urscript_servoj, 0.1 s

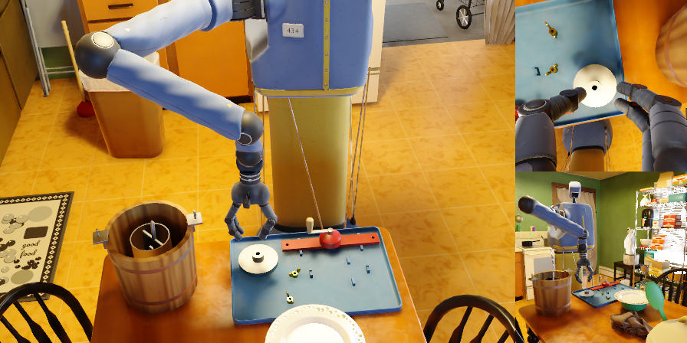R joints 100 36 -123 124 -63 -21 -89, 633 -179 131, 20 -3 -98, -13 -99 0, 48, tips 0 -36 176, 15 34 178, -15 34 178. Torso joints 780. Base. Camera 1951 -15 1436, -77 -8 -63, -6 100 -5
servoj([1.7406, 0.6365, -2.1550, 2.1713, -1.0998, -0.3609, -1.5504])
rq_move(174)
set_thumb([0.000, -0.036, 0.176])
set_index([0.015, 0.034, 0.178])
set_middle([-0.015, 0.034, 0.178])
set_torso([0.780])
set_base([0.000, 0.000, 0.0000])

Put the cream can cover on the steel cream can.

servoj([1.6922, 0.6104, -2.1574, 2.1457, -1.0767, -0.4030, -1.5516])
set_index([0.015, 0.035, 0.178])
set_middle([-0.015, 0.035, 0.178])
set_base([0.000, 0.000, 0.0001])
